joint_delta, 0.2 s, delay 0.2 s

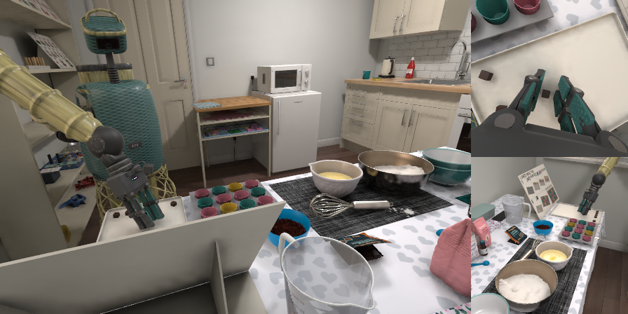R joints 138 26 30 112 -66 -28 26, 770 -112 35, 35 22 -91, 54 -84 0, 28. Torso joints 398. Base. Camera 1374 -228 424, -77 53 -37, 58 81 -5

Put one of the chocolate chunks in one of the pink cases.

R500501501499500499499483 B500500500
